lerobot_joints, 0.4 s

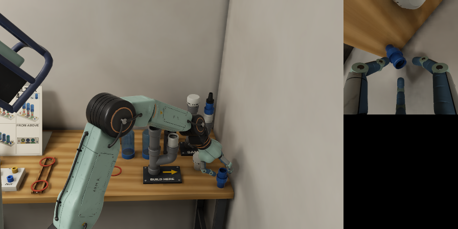R joints 28 11 100 -21 30 45, 491 -327 96, 30 -46 -83, 47 -69 55, 58, tips 0 -37 147, 32 19 147, -32 18 146. Torso joints 85. Base. Camera -528 -415 896, 83 24 -50, 30 -95 4
{"j1.pos": 28.3, "j2.pos": 11.0, "j3.pos": 99.7, "j4.pos": -20.7, "j5.pos": 30.1, "j6.pos": 45.2, "grip.pos": 41, "thumb_x.pos": 0.0, "thumb_y.pos": -36.8, "thumb_z.pos": 146.8, "index_x.pos": 32.3, "index_y.pos": 18.7, "index_z.pos": 146.7, "middle_x.pos": -31.9, "middle_y.pos": 18.5, "middle_z.pos": 146.3, "t1.pos": 85.0, "forward.pos": 0.0, "left.pos": 0.0, "turn_left.pos": 0.0}

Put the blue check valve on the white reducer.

{"j1.pos": 27.9, "j2.pos": 12.9, "j3.pos": 101.7, "j4.pos": -23.8, "j5.pos": 26.7, "j6.pos": 48.9, "grip.pos": 41, "thumb_x.pos": 0.0, "thumb_y.pos": -36.5, "thumb_z.pos": 147.0, "index_x.pos": 32.8, "index_y.pos": 19.3, "index_z.pos": 146.6, "middle_x.pos": -32.2, "middle_y.pos": 18.3, "middle_z.pos": 146.2, "t1.pos": 85.0, "forward.pos": -0.1, "left.pos": 0.1, "turn_left.pos": 0.0}
